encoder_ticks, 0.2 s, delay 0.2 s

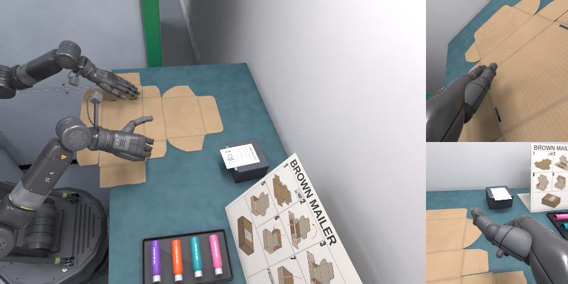R joints 22 14 -30 111 3 -76 73, 513 -69 974, 29 49 -82, 90 -44 5, 0, tips 90 66 80, 21 66 125, 4 47 121, -13 59 122, -26 59 109. L joints 1 13 -4 121 9 -86 9, 400 232 884, -4 1 -100, -100 1 4, 29, tips 55 -104 74, 27 -143 97, 4 -153 102, -17 -145 97, -39 -121 88. Torso joints 386. Base. Camera 550 -612 1671, 20 58 -79, 97 -21 9
2298,2208,1705,3315,2079,1188,2876,0,90,66,80,21,66,125,4,47,121,-13,59,122,-26,59,109,2060,2201,2002,3422,2151,1073,2155,29,55,-104,74,27,-143,97,4,-153,102,-17,-145,97,-39,-121,88,386,0,0,2048

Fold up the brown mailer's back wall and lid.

2320,2192,1827,3295,2282,1130,3007,0,90,67,80,21,67,125,4,48,121,-13,58,122,-23,58,109,1988,2186,1891,3453,2029,1197,2250,29,55,-104,74,27,-143,96,4,-153,103,-17,-145,97,-40,-123,85,387,0,0,2048
